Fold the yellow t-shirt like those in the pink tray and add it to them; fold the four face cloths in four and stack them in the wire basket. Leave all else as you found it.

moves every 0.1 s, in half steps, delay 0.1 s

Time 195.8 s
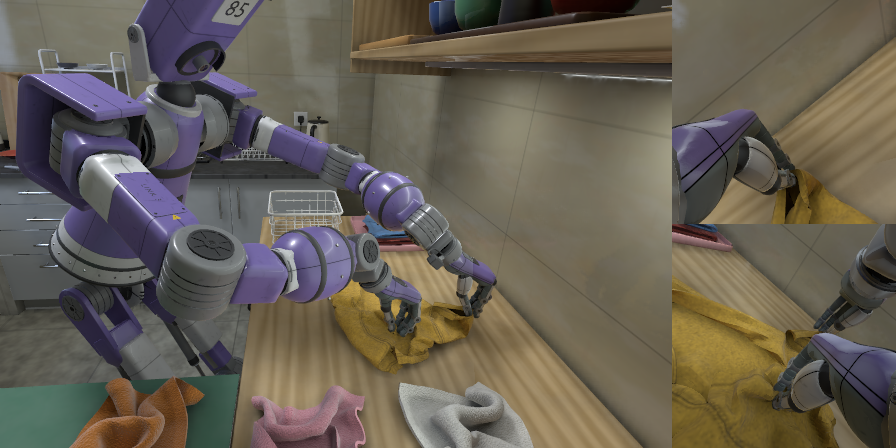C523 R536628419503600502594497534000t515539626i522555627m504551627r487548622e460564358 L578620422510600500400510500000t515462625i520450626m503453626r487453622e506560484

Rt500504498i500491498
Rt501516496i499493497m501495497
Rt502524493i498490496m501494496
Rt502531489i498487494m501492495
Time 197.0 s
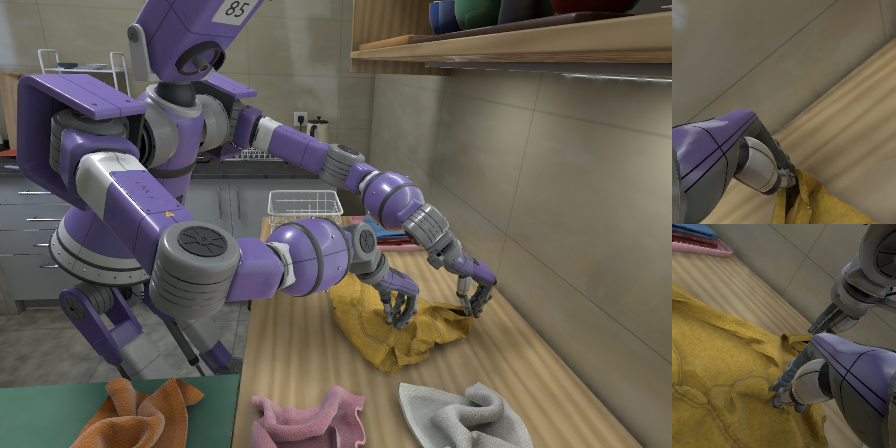C523 R534622418503600502594497534000t515541626i523553626m503551627r487547622e459562355 L578620422510600500400510500000t515462625i520450626m503453626r487453622e506560484

R495480498498500501500
R496488500
hold
hold
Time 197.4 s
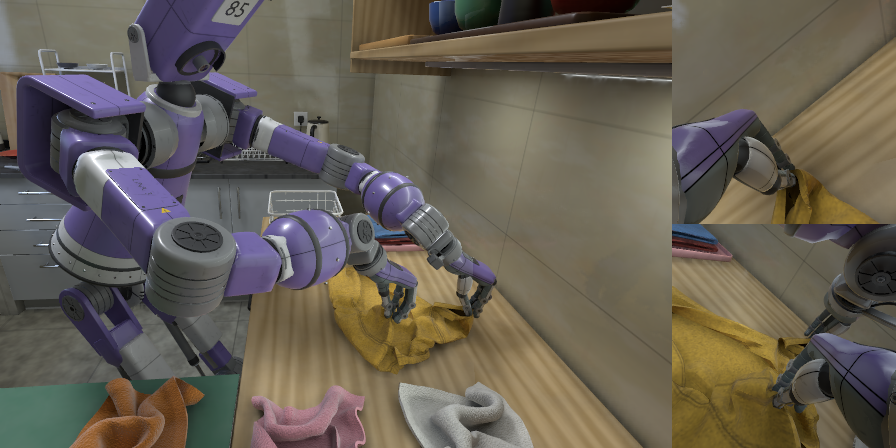C523 R533618418503600501594497534000t515541626i523553626m503551627r487547622e459560354 L578620423510600500400510500000t515462625i520450626m503453626r487453622e506560484

hold
R498492496e502488495
R493482495500502500500
R489474492
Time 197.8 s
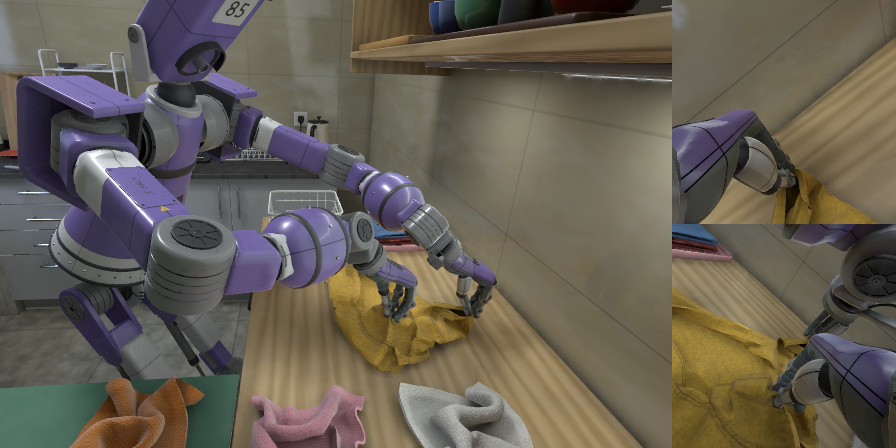C523 R533617417503600501594497534000t515541626i523553626m503551627r487547622e459559353 L578620422510600500400510500000t515462625i520450626m503453626r487453622e506560485

R487468491499502503500
R480460490499504503500
R473458486500506504500
R463458483498506505500
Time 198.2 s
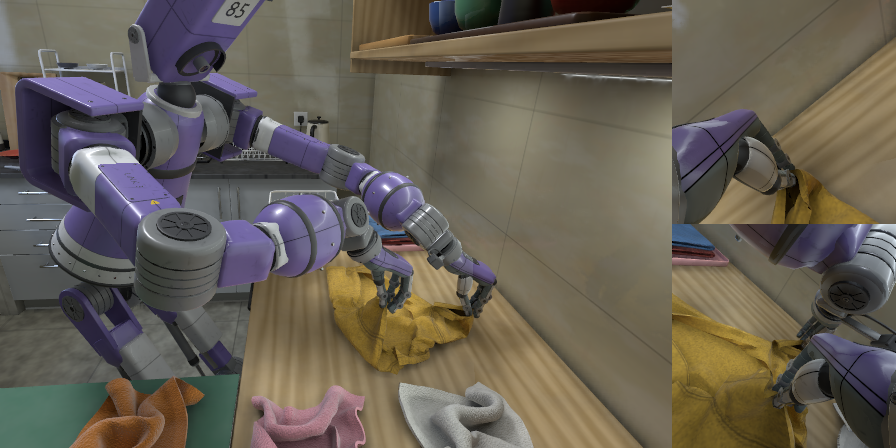C523 R528608415501600500595499531000t515541626i523553626m503551627r487547622e456554349 L578620423510600500400510500000t515462625i520450626m503453626r487453622e506561485

R455460480499506507500
R448464481497504508500
R445468483497504508500
R440476483497504508500e474476475
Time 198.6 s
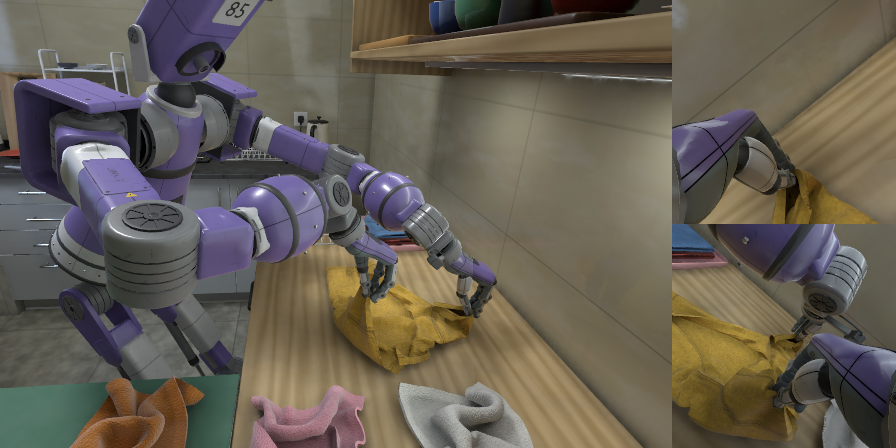C523 R519601411497600499596503528000t515541626i523553626m503551627r487547622e453551345 L578620422510600500400510500000t515462625i520450626m503453626r487453622e506561485

R440482483498504510500
R439488481498504510500
R438496479498504510500
R438506479496504511500
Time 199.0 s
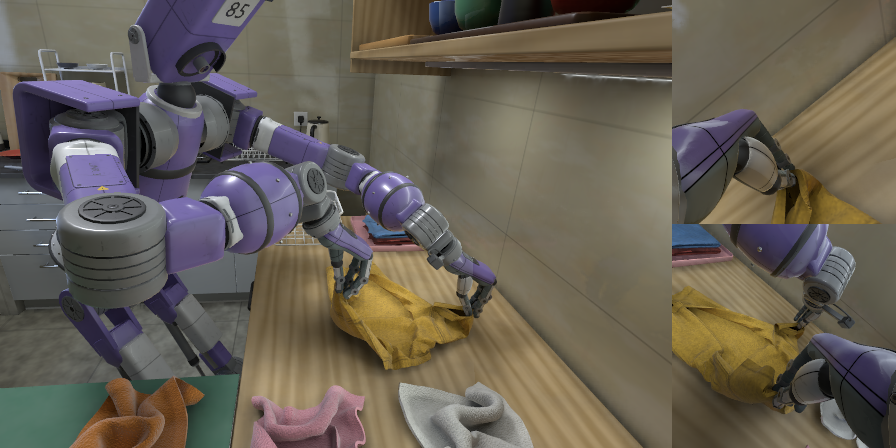C523 R506598408491600498596509525000t515541626i523553626m503551627r487547622e446547339 L578620422510600500400510500000t515462625i520450626m503453626r487453622e506561485

R438514479496506511500
R440522478499506512500
R443528479499504512500
R446532480498502510500
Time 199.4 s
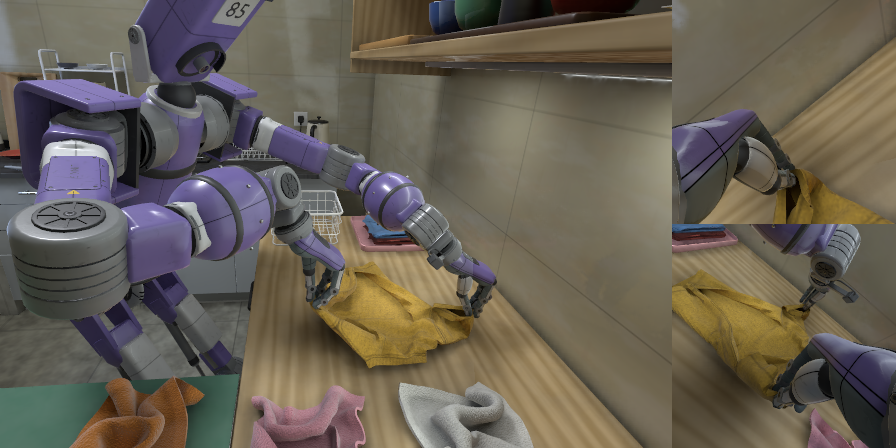C523 R493601403483599497596517521000t515541626i523553626m503551627r487547622e438547335 L578620423510600500400510500000t515462625i520450626m503453626r487453622e506561485

R446534482497502508500e464504486
R453534485498502505500e468502489
R458534487498500505500
R464534491498500505500
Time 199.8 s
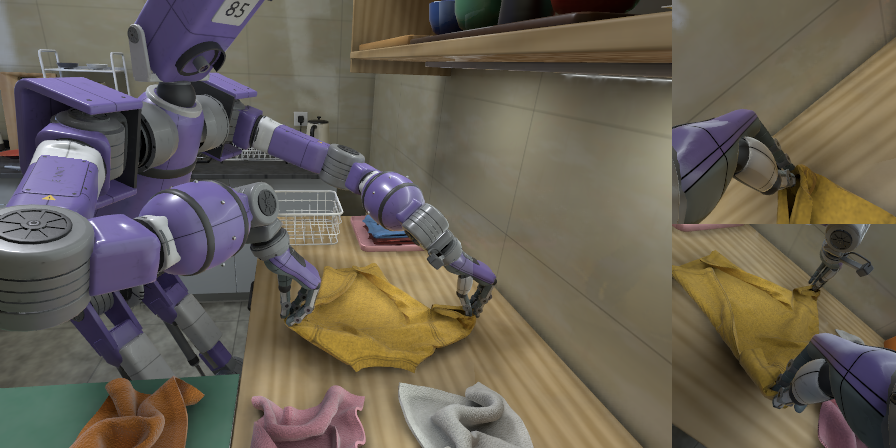C523 R482608399478598496596522519000t515541626i523553626m503551627r487547622e431548332 L578620422510600500400510500000t515462625i520450626m503453626r487453622e506560485

R474530493500500504500
R479524494
R484516495
R490510498
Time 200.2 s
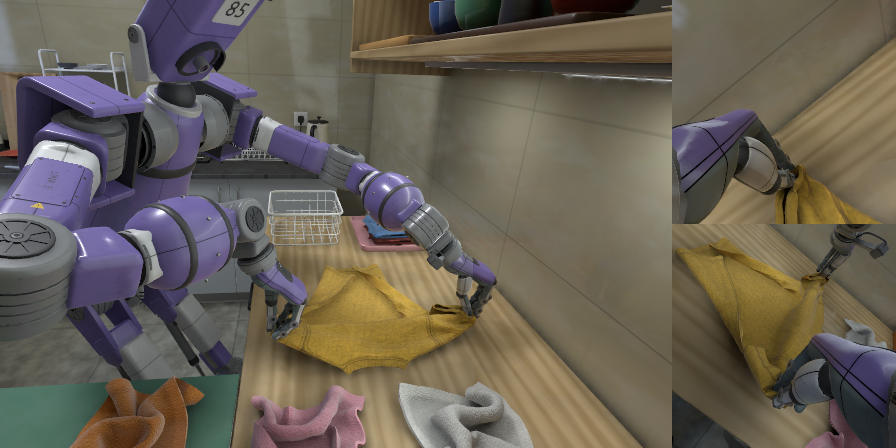C523 R476614398476597495595524519000t515541626i523553626m503551627r487547622e426551330 L578620422510600500400510500000t515462625i520450626m503453626r487453622e506560485

hold
hold
hold
hold
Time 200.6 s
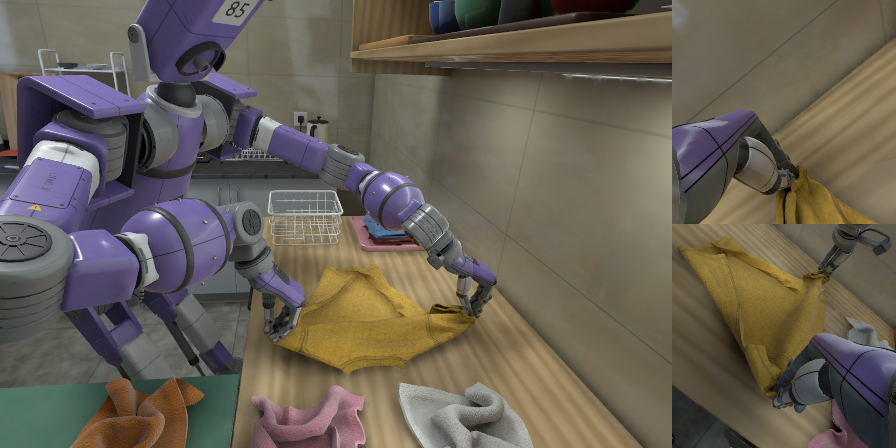C523 R475615397476597495595524519000t515541626i523553626m503551627r487547622e425551330 L578620422510600500400510500000t515462625i520450626m503453626r487453622e506560485

hold
hold
R499504498 L500502500
R497510499 L502506499501498497500
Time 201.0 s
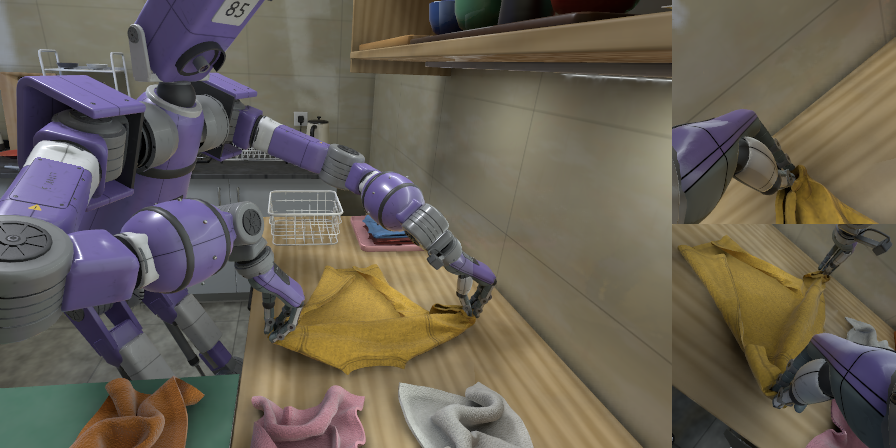C523 R475615397476597495595524519000t515541626i523553626m503551627r487547622e425551330 L578620422510600500400510500000t515462625i520450626m503453626r487453622e506560485

R495518498 L503510496501496497500
R492522497 L503512496501496497500
R491524495 L503512496500496496500
R494522496 L504512498
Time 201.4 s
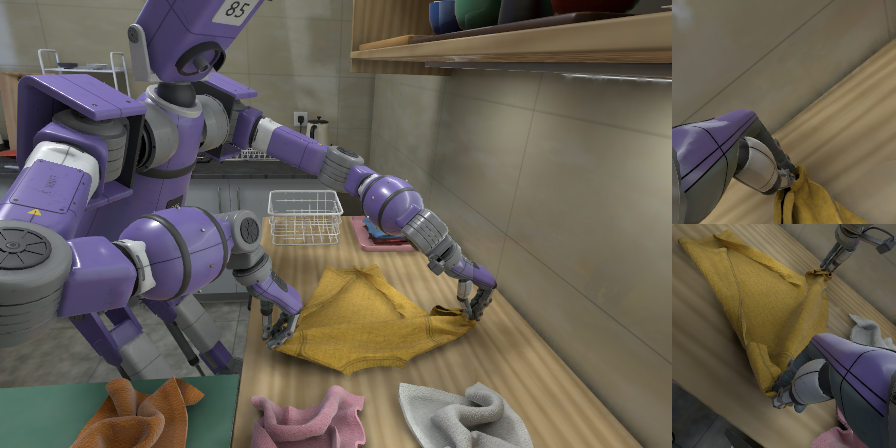C523 R474620397476597495595524519000t515541626i523553626m503552627r487547622e423553330 L578622422512599500401512497000t515462625i520450626m503453626r487453622e505562482

R492522497 L504514498500498496500
R492522497 L504514498501496497500
R494520496 L503512496501496497500
R496514497 L504506498
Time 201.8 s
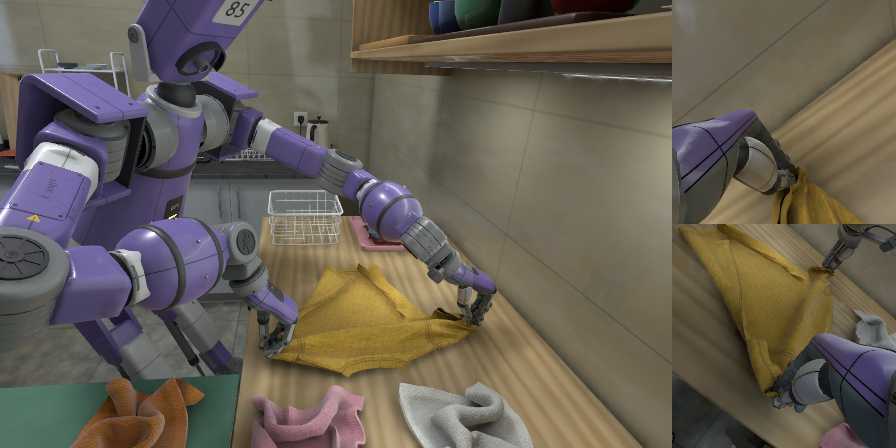C523 R473624396476597495595524519000t515542626i523553626m503552627r487547622e422555330 L579625421514599501401514495000t515462625i520450626m503453626r487453622e504563480

R497508499 L502504499499500498500
hold
hold
hold
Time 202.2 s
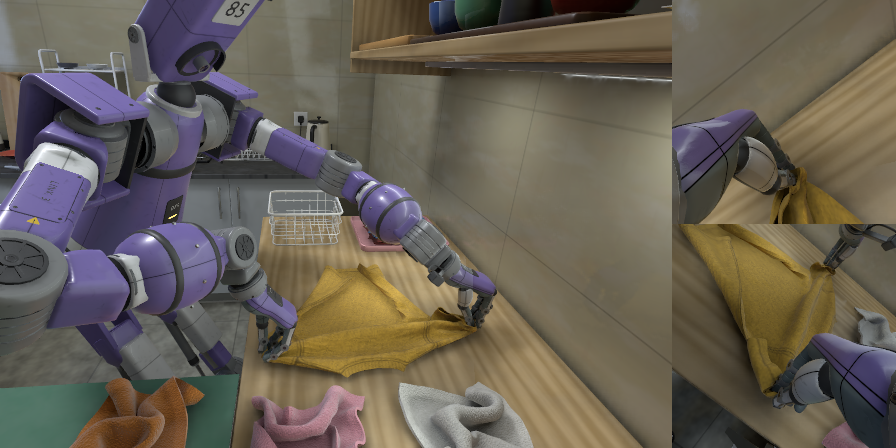C523 R472625396476597495595524519000t515542626i523553626m503552627r487547622e421555330 L579625421515599501401515495000t515462625i520450626m503453626r487453622e504563479

hold
hold
hold
hold
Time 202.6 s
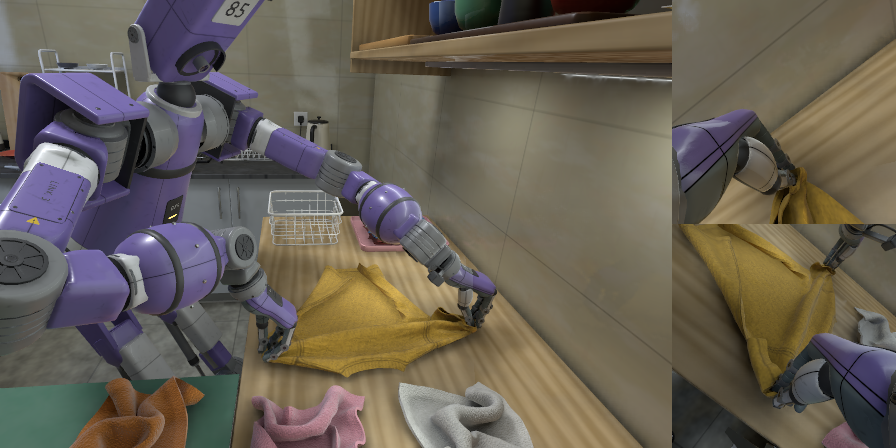C523 R472625396476597495595524519000t515542626i523553626m503552627r487547622e421555330 L579625421515599501401515495000t515462625i520450626m503453626r487453622e504563479

hold
L501498502t502482494i500508497m501502499r499495501
L503498501501500502500t500505500i501487502m500482502r498479504
L503498501t500531501i501466502m500460501r498462502
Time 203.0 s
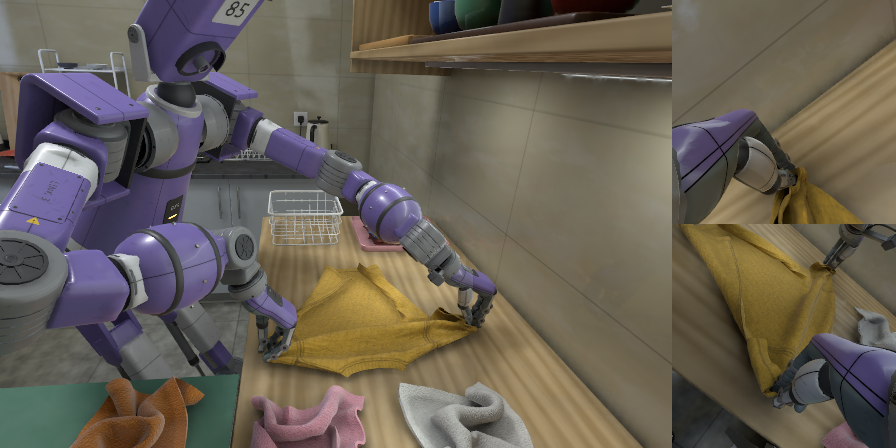C523 R472625396476597495595524519000t515542626i523553626m503552627r487547622e421555330 L579625421515599501401515495000t515462625i521449626m504451626r487450622e504563480

R500500500 L502496499499500503500t500541500i500457499m500458500r499463499
L502496499500500504500t500534498m501474498r502477498
L502496499500500504500t500516498m501487498r503488498
L501496497t500505499r502492498
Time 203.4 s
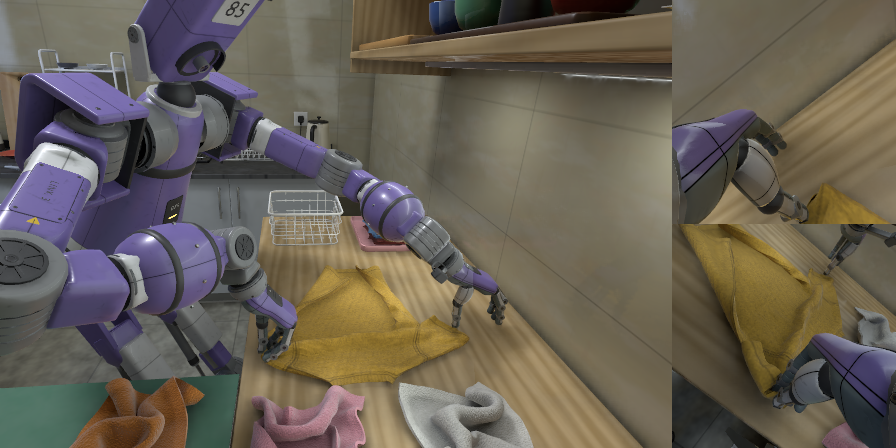C523 R472625396476597495595525519000t515542626i523553626m503552627r487547622e421555330 L580624421512599501401512495078t515500625i521406626m504409626r486410623e504563479

L502496499499500503500
L503496501
L501496502499500503500t500499500
L500488500
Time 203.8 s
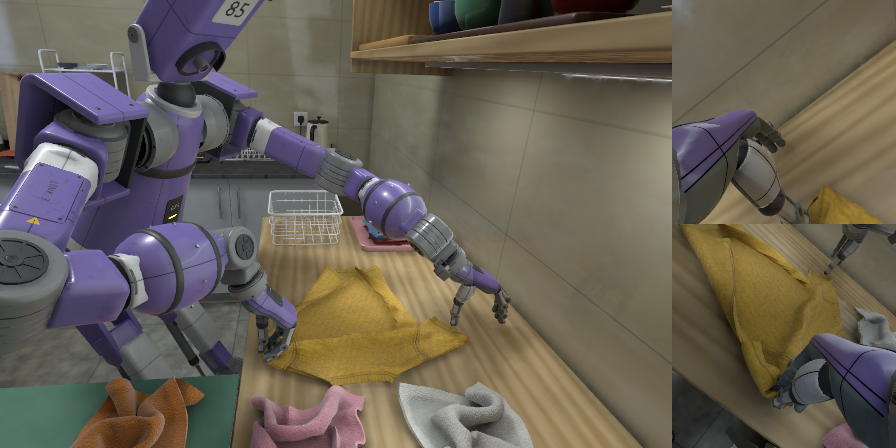C523 R472625396476597495595524519000t515542626i523553626m503552627r487547622e421555330 L580624421511599500401511495084t515503624i521404625m504405625r488403621e504562478

L500476500501502502500
L498462501500504504500
L497454504501506506500
L493452508501510506500
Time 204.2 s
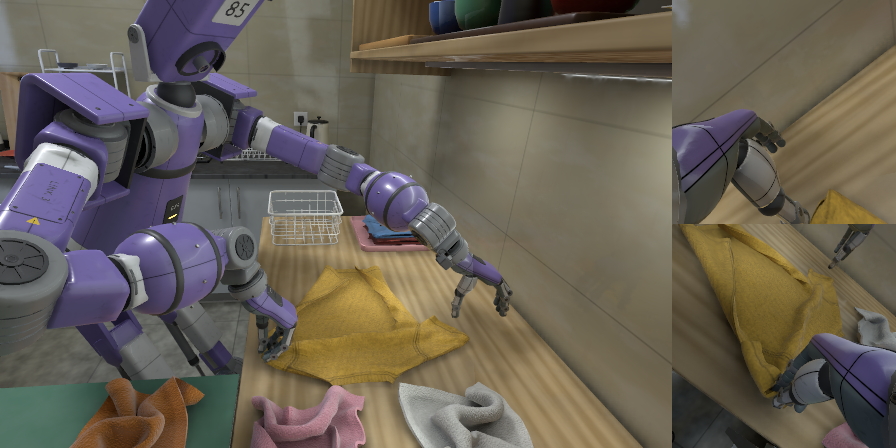C523 R472625396476597495595524519000t515542626i523553626m503552627r487547622e422555330 L580617421508600500400508497083t515502624i521404625m504404625r488403621e505560480

L486458513501516506500e514476547
L478470524500522504500
L465482533500528504500
L451490542500530504500
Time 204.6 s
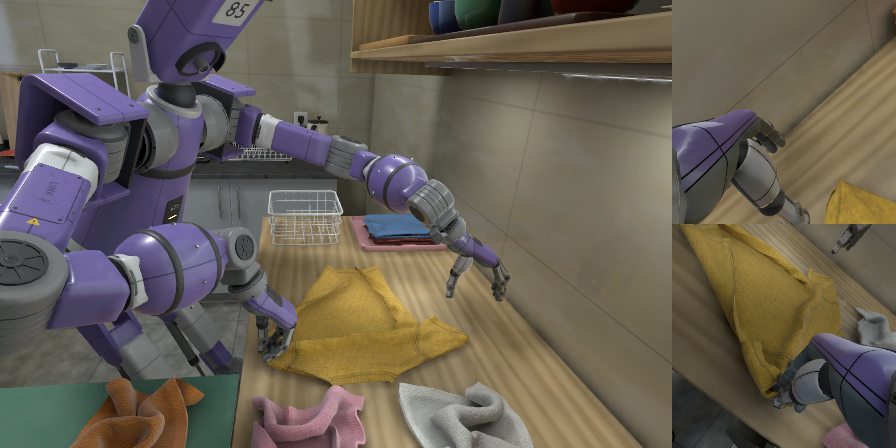C523 R472625396476597495595524519000t515542626i523553626m503552627r487547622e421556330 L576610425505600500401505510083t515502624i521404625m504404625r488403621e508556490

L440492550502532504500
R500500500498500501500 L433494553502530504500
L432496556500530504500e481492598
L430496557500530504500e476488596
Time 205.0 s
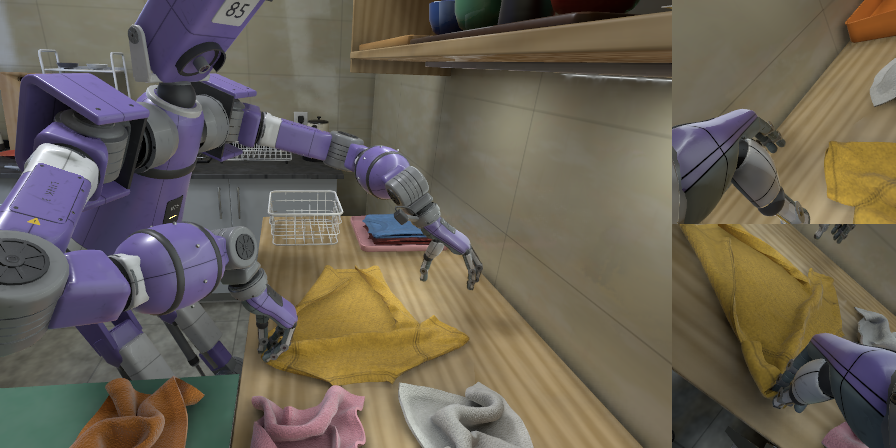C523 R472625396476597495595525519000t515542626i523553626m503552627r487547622e422556330 L563608435503600500405503532083t515502624i521404625m504404625r488403621e507556510

L428498558500530504500e471488590
L432500556502530504500e467492583
L435502554502530504500e465490578
L436506551500530504500e462486572
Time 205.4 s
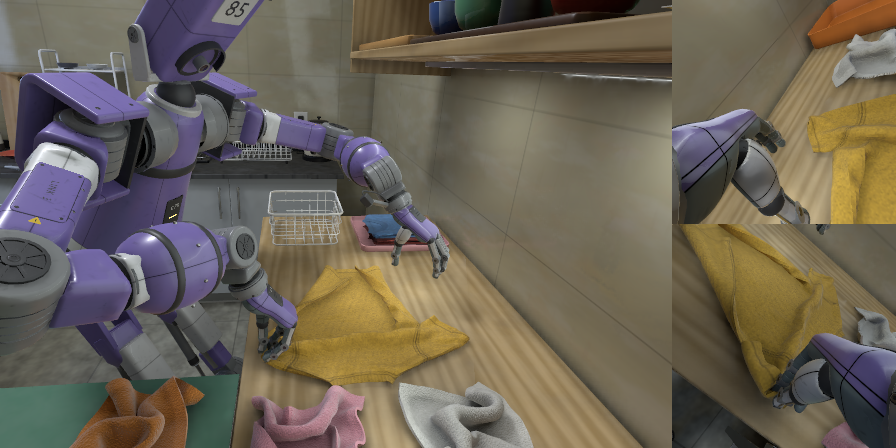C523 R472625396476597495595525519000t515542626i523553626m503552627r487547622e422555331 L548607448501600500415501553083t515502624i521404625m504404625r488403621e501554529

L437510553499530503500e458484569
L439520552501530502500
L437530553501532502500
L443532548500530500500
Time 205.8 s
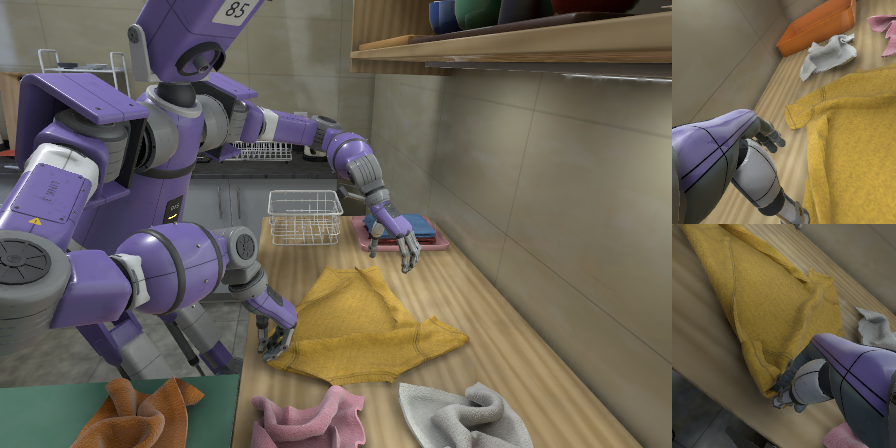C523 R472625396476597495595525519000t515542626i523553626m503552627r487547622e422556331 L533611460500600500431500572083t515502624i521404625m504404625r488403621e490551547

L449534545500526500500
L456532537501522502500
L466526530499518503500
L473522522498514501500
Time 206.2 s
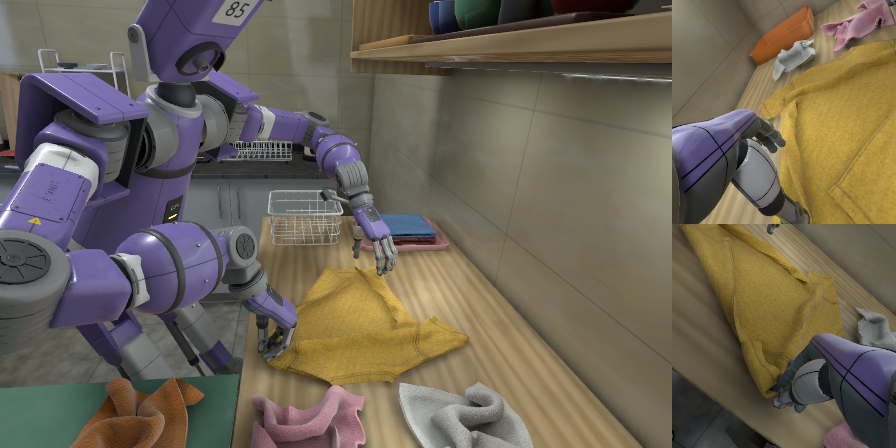C523 R472625396476597495595525519000t515542626i523553626m503552627r487547622e422556331 L524617468500600500443500582083t515502624i521404625m504404625r488403621e483550554

L479518517500510500500
L491508509
L497502504
hold
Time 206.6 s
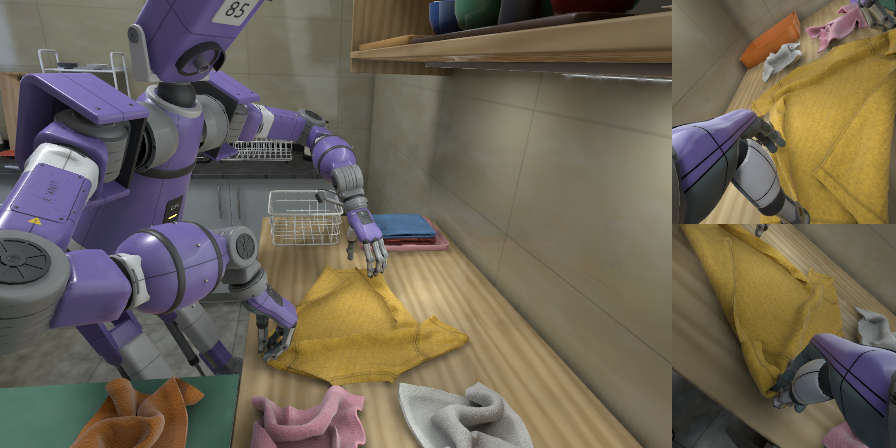C523 R472625396476597495595525519000t515542626i523553626m503552627r487547622e422556331 L521620471501600500448500585083t515502624i521404625m504404625r488403621e480549557

hold
L496504497500506500500
L493508495500512500500
L488512490500518500500
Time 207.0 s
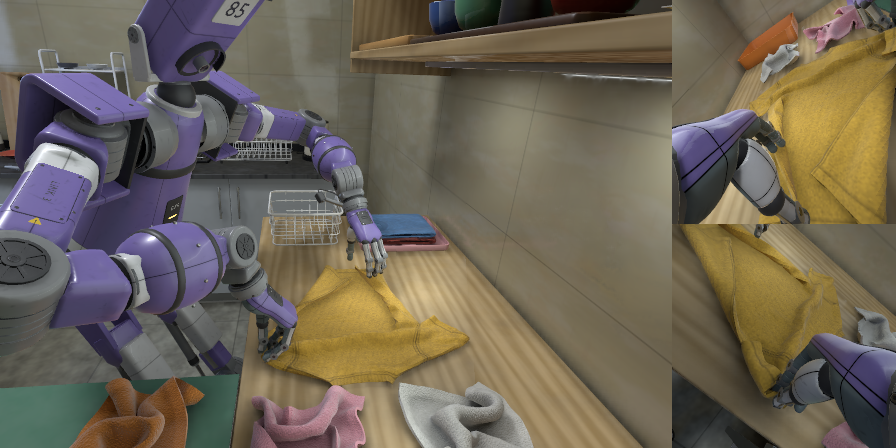C523 R472625396476597495595525519000t515542626i523553626m503552627r487547622e422556331 L520620470500600500451500587083t515502624i521404625m504404625r488403621e480549557

L488516490500522500500
L489520492500524500500
L493524495500522500500
L497526499
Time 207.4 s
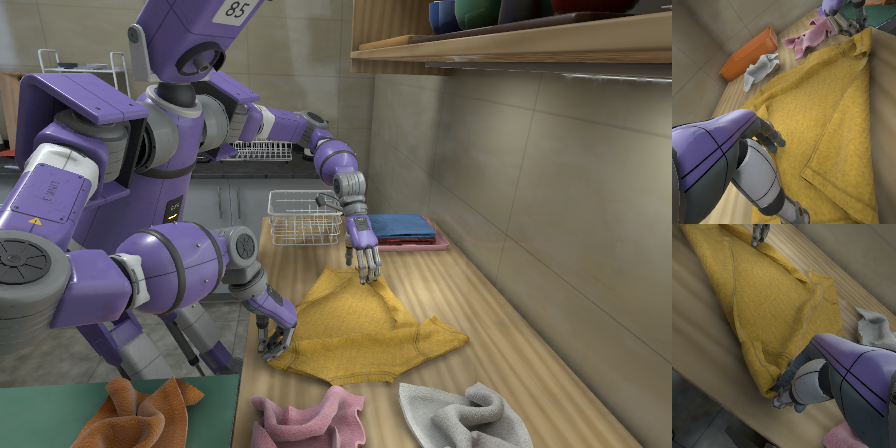C523 R472625396476597495595525519000t515542626i523553626m503552627r487547622e422556331 L518624469501600500465500594083t515502624i521404625m504404625r488403621e481550555

L500526500500504500500
L500520500
L500514500
L500508500
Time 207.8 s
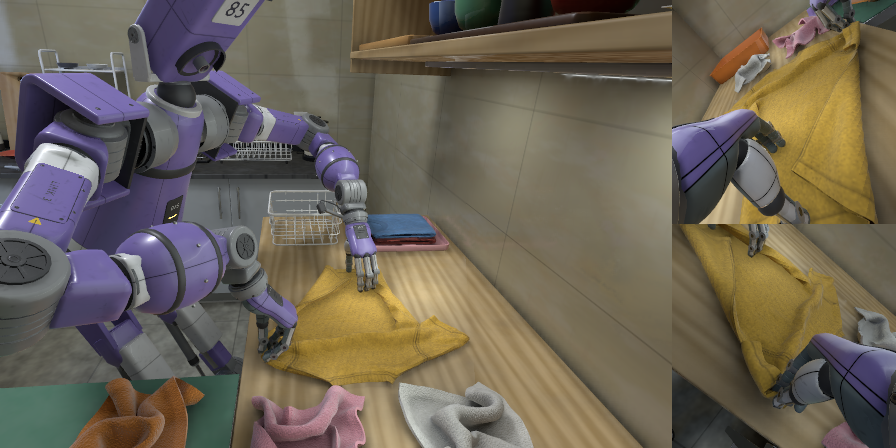C523 R472625396476597495595525519000t515542626i523553626m503552627r487547622e422556331 L518629469500600500469500595083t515502624i521404625m504404625r488403621e483552554

hold
hold
L500502504501500502500m499499500
L497502508
